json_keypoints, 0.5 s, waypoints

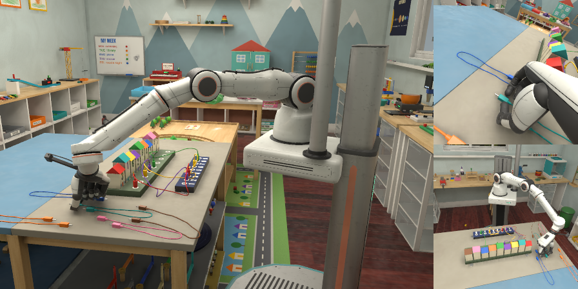R 686 462 759, 26 13 -96, 45 -89 0, 7, tips 24 46 154, 25 87 156, 9 62 105, -14 57 94, -30 56 85. Base. Camera -274 1303 1338, 43 -86 -28, -89 -45 2
{"arm": {"points": [654.3, 445.6, 873.9, 679.8, 473.7, 759.3, 692.1, 449.4, 759.2], "thumb": [24.3, 46.0, 154.3], "index": [25.3, 87.4, 156.3], "middle": [8.9, 61.7, 105.5], "ring": [-14.2, 57.0, 94.3], "little": [-30.0, 55.7, 84.8]}, "base": [0.0, 0.0, 0.000]}

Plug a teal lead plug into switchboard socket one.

{"arm": {"points": [653.6, 446.4, 871.4, 679.2, 474.5, 756.8, 691.3, 450.3, 756.8], "thumb": [24.2, 46.1, 154.3], "index": [25.2, 87.3, 156.2], "middle": [8.9, 61.8, 105.7], "ring": [-15.0, 57.1, 93.8], "little": [-30.3, 55.7, 85.3]}, "base": [-0.1, -0.1, 0.000]}
